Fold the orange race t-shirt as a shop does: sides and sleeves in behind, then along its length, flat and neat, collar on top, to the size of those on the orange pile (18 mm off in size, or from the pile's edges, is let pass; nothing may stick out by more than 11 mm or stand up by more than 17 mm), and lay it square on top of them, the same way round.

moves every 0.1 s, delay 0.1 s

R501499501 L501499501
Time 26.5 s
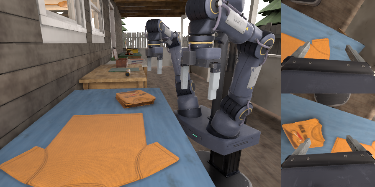C517 R516540483500600500538500408110e553497550 L539538373500600500538500407110e602502413

B501503498
B504510494
B508520488
R500500499 B513531481
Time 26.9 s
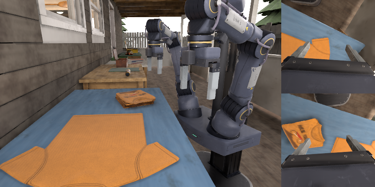C517 R516540481500600500536500407110e554497547 L537537370500600500536500407110e601502408

B517539475
B521547470
B524553466
B526559463
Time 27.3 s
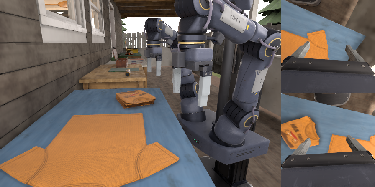C517 R514540468500600500529500404110e557497531 L526538356500600500529500404110e592502389

B528563460
B528564460
B529564459
B528564460
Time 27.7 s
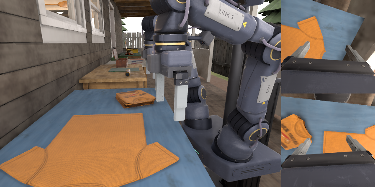C517 R509540448500600500516500401110e560497508 L506538336500600500516500401110e578502363

B527561462
L501499501 B524556465
B521548469
B517539475
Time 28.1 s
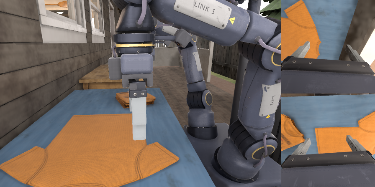C517 R503540434500600500507500400110e560497488 L490538323500600500507500400110e564502342

B514531480
B509521487
B505511493
hold
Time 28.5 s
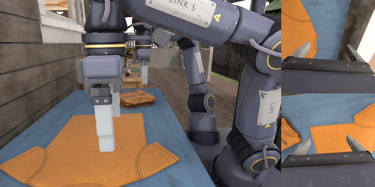C517 R501540430500600500503500400110e559497480 L484538318500600500503500400110e557502334

hold
hold
hold
R500502504500497500497 L505503507500503500497
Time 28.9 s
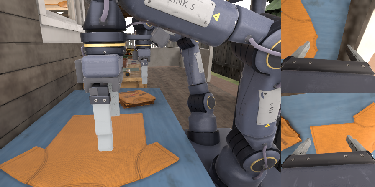C517 R501540430500600500503500400110e559497480 L484538319500600500503500400110e557502334

R499505508500494500494 L510506515500506500494
R499508511500491500500 L515508520500509500500
R498510512500490500500 L516509522500510500495
R497511513500489500500 L517511524500512500500
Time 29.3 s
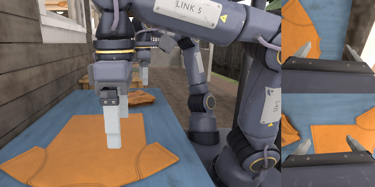C517 R500543434500600500514500401104e560497482 L489541325500600500492500400100e564500334

R497512514500487500489 L518512526500513500494
R497513514500486501500 L520514528500514500500
R498514515500485501494 L520514528500515500494
R497515515500485500500 L520516528500516500500
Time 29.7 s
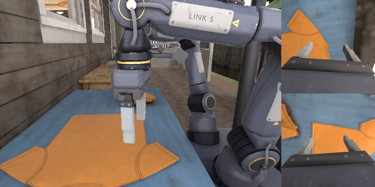C517 R499549440500600500536500407087e562497485 L497548338500600499470500405088e574499334

R497516515500484500494 L520517529501517500494
R497517515500483500500 L520518528501517500500
R497518515500482500493 L520518528500518500494
R497518514500482500500 L519518527500518500500
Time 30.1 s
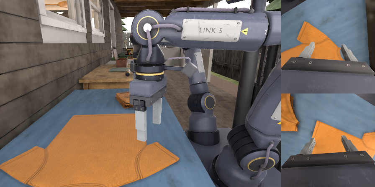C517 R497556446500600500555500417074e564498487 L505555348500600500450500413076e581499334

R497518513500482500494 L518519525501518500493
R498519512500481500500 L517520524501519500500
R498519512500481501493 L516520522500519500494
R498519510500481501500 L514520519500518500500
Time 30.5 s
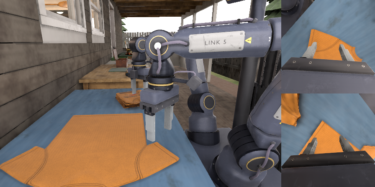C517 R496564451500600500575500434061e564498488 L511563357500600500429500430063e586499333

R499519510500481500494 L514520518500519500493
R499519508500482500500 L512519516500518500500
R499519507500482500494 L511519514500518500495
R499519506500482500500 L509519512501518500500
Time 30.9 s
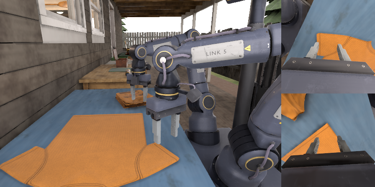C517 R495573454500600500591500459049e564498489 L517573364500600500411500453051e587499333

R500518505500483500494 L508518510501517500494
R500517504500484501500 L506517508500516500500
R500516504500485501495 L505517507500515500496
R500515503500486500500 L504515505500514500500
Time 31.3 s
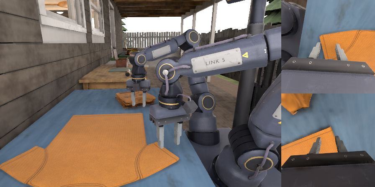C517 R495580456500600500598500481038e562499489 L519580368500600500403500474041e585499333

R500514502500487500497 L504514504500513501496
R501513501500488500500 L503513503500513501500
R501511501500489500497 L502512502500511500500
R500510501500491500500 L501510501500509500500
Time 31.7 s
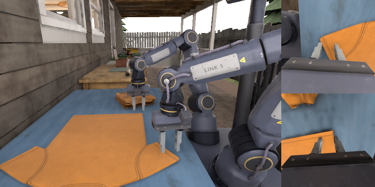C517 R495585456500600500600500496032e560499489 L520585369500600500401500490037e584499333

R501508501500492500500 L501508500500507500500
R501504500 L501504500500505500500
L501501500500502500497
L501500500
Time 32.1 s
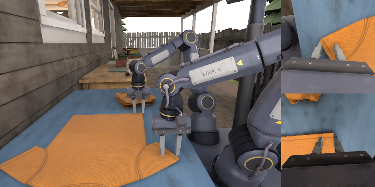C517 R495587457500600500600500503032e559499489 L520587369500600500400500497037e583499334

hold
hold
hold
R501500500
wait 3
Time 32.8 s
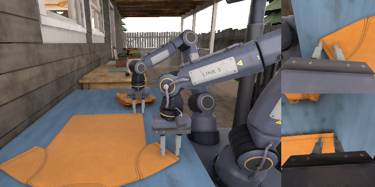C517 R495587457500600500600500503032e559499489 L520587369500600500400500497034e583499334

hold
R501499500
R502499500 L502499500
hold
hold
R501499500
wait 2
R500500501 L500501500
R500502501 L500502500
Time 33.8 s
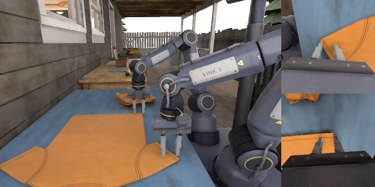C517 R495587457500600500600500503032e560499489 L520587369500600500400500497034e583499334

R500505500 L500504500
R500506500 L501506499
R499506500 L501507499
R499506501 L500507499
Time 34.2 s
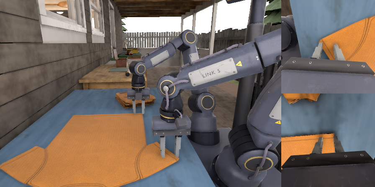C517 R494589457500600500600500503032e558499489 L520589368500600500400500497034e582499334

R499505501 L499505499
R500504500 L500503499
hold
hold
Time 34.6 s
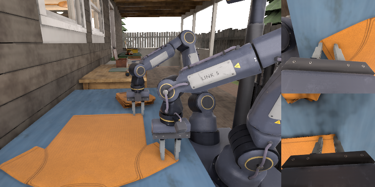C517 R494591457500600500600500503032e557499488 L519591368500600500400500497034e581498334

R500502500500500500495 L501502500500500500496
hold
R501501500 L501502499500500500496
hold
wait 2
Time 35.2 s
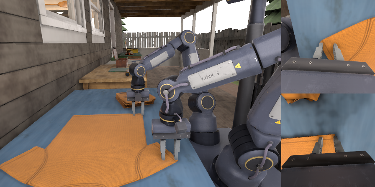C517 R494591457500600500600500503032e558500488 L519591368500600500400500497030e581498334

hold
hold
R501501500500500500497 L501502500500500500495
R500501500 L500502500
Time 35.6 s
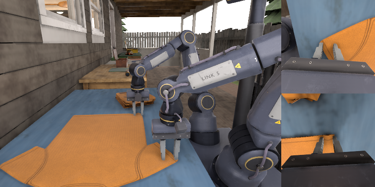C517 R494591457500600500600500503024e558500488 L519591368500600500400500497030e581498334

R499501500500500499496 L499501499500499500490
L498501499500499500490
R499501500500500500496 L498502500500500500490
R498501500 L498501500500500500497
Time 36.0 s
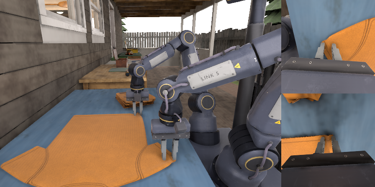C517 R493591457500600500600500503016e557500488 L519591368500600501400500497019e580498334

R498501500500500500497 L498501500500500500494
R498501500 L498502500
R499501500500500500496 L498501500499500500497
R498501500 L498501499
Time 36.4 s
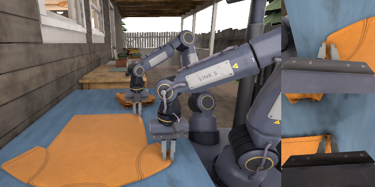C517 R492591457500600500600500503008e556500488 L518591368500600500400500497010e579498334

R498501500500500500497 L498502499500500500497
R498501500 L498502500
R498501500 L498501500
R498501500 L498501500500500500495
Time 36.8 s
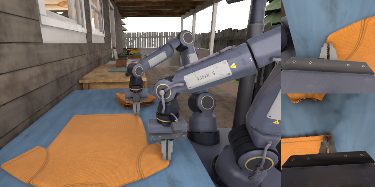C517 R491591457500600500600500503004e555500488 L517591368500600500400500497005e578498334

R498501500 L498502500
hold
hold
hold
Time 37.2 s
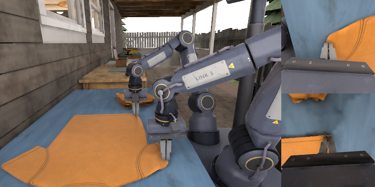C517 R491591457500600500600500503004e555500488 L516591368501600500400501497003e578498334

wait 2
R500498500500500499500 L500493499
R500494500500500497500 L499484499500500499500
R500491499500500496500 L497476500
R499490499500500496500 L495474500500500498500
R498490500500500496500 L492473500500500498500
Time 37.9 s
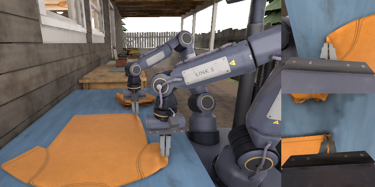C517 R490588457505600500600495503004e553500487 L515583368502600500400502497003e579498334

R497490500500500496500 L489473500500500498500
R496490500500500496500 L485472499500500498500
R495490500500500496500 L482473499500500498500
R493491500500500495500 L478474499500500497500
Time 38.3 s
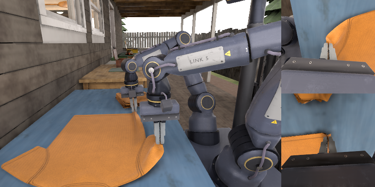C517 R488584457510599500599490503004e550501487 L508572368505600500400505497003e575498335

R493492499500500495500 L476477499
R492493499500500495500 L473480499500500498500
R491493500501500495500 L472482498500500498500
R490494500501500495500 L470485498500500498500
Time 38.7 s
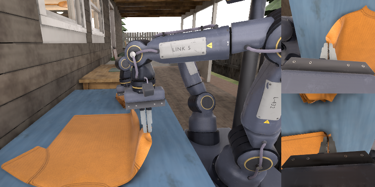C517 R485581457518598500598482503004e544503485 L497563367509600501400509497003e564499337

R491495499500500496500 L471489498500500498500
R492496500500500496500 L472493499500500498500
R492497500500500496500 L473495499500500498500
R492498500500500497500 L476497498
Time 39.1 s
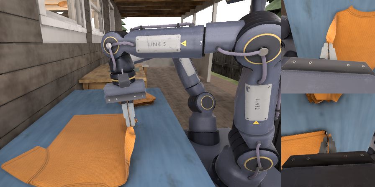C517 R481580457523597500597477503004e538505483 L487560367512599501401512497003e552502341

R494499500500500497500 L480498498500500499500
R497499500 L488499499
hold
hold
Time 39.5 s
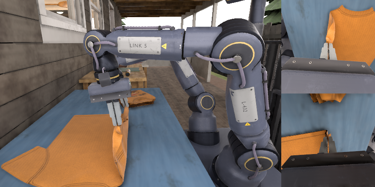C517 R478579456526596500596474503004e536507482 L479559367513599501401513497003e546504342

hold
R501500500
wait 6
L500499500
R499500500500500499500 L494500500
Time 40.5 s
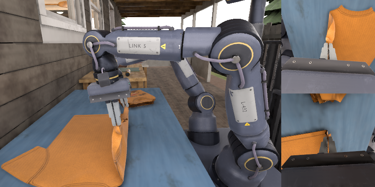C517 R479579456526597500596474503004e536507482 L479559367513599501401513497003e546504342

R497500500500500498500 L488501500500500499500
R494501500501500497500 L482503499500500498500
R494501500501500497500 L479505499
R494501499500500497500 L477507498500500498500
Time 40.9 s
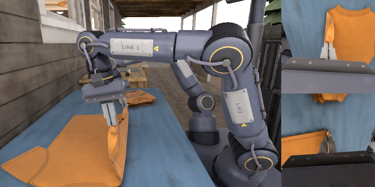C517 R476580456530596501595470503004e532509481 L472560367515599501401515497003e539507344

R494502499500500496500 L476509498
R493503500500500496500 L477512498500500498500
R494504500500500496500 L477515499500500498500
R495504500500500496500 L479517499500500498500
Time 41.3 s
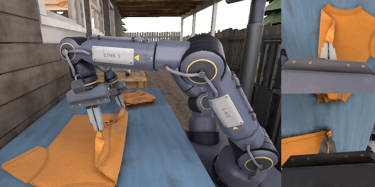C517 R473581456535594501594465503004e527512479 L462565366518598501402518497003e528514348

R496505499500500495500 L480519499500500498500
R496506499501500495500 L483521499
R497506500501500496500 L485522499500500498500
R498506500500500496500 L489522499
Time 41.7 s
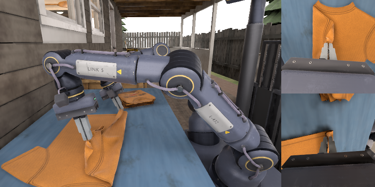C517 R471584456541591501591459503004e522516478 L454574366521598501402521497003e519521351

R499506500500500496500 L492522500500500498500
R500506500500500496500 L495521500
R501505500500500497500 L497519500500500498500
R501504500500500497500 L500516500
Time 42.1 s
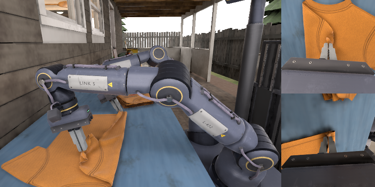C517 R471586456546589501589454503004e518519477 L451583366524597501403524497003e515526351

R501504500 L501514500
R501502500500500499500
L501502500
hold
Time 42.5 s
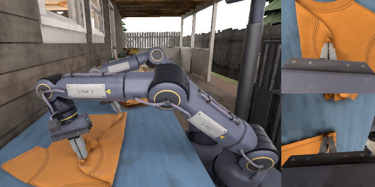C517 R471587456548588501588452503004e517520476 L451586366524597501403524497003e514527351

hold
R502498500 L505494500
R503497500 L508490500
R504496500500500501500 L510487501
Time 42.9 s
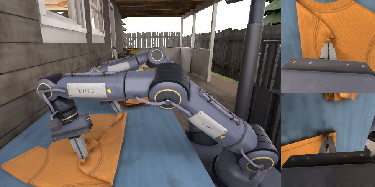C517 R471587456548588501588452503004e517519477 L453585366524597501403524497003e516525350

R504496500500500502500 L510487501
R504495500500500502500 L513483501500500501500
R505495500500500503500 L517480501500500502500
R506494500500500503500 L519478501500500502500
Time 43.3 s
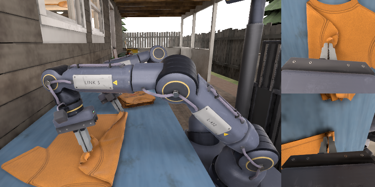C517 R473585456544590501590456503004e520517477 L459577366522598501403522497003e521519349

R507494501500500503500 L519478501500500502500
R506494501500500503500 L519479501500500502500
R506494500500500503500 L519479501500500502500
R506494500500500503500 L520478501500500502500
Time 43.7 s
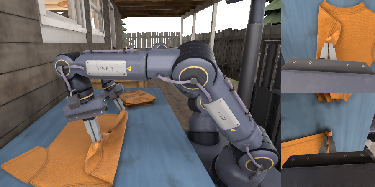C517 R475583456541591501591459503004e524514479 L465570367519598501402519497003e530512346

R505494500 L519478501500500502500
R505494500499500502500 L519479501500500502500
R506494500499499503500 L518479501500500502500
R506494501500500503500 L519478501500500502500
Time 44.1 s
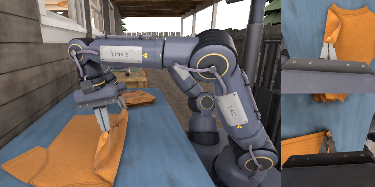C517 R477581456538593501593462503004e528511480 L473561367516599501401516497003e538507344

R506494501500500503500 L519479501500500502500
R506496500500500502500 L520486501500500502500
R508497500500500502500 L520493501
R508501500 L518503501
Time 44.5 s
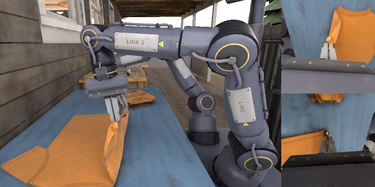C517 R479579456535594501594465503004e532509481 L480555367513599501401513497003e547503342

R507503501 L514509501500500500500
R502503501 L506510500
R499502500500500499500 L497508500
R496502500 L492507499
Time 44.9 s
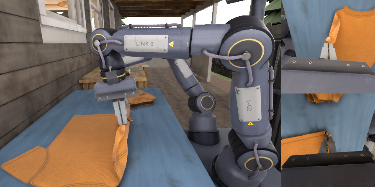C517 R480581456535594501594465503004e532509481 L483559367513599501401513497003e549502341

R497502500 L490507499500500499500
R497502500500500499500 L489509499
R497503500500500498500 L488512499500500499500
R497503500500500498500 L487514499500500499500
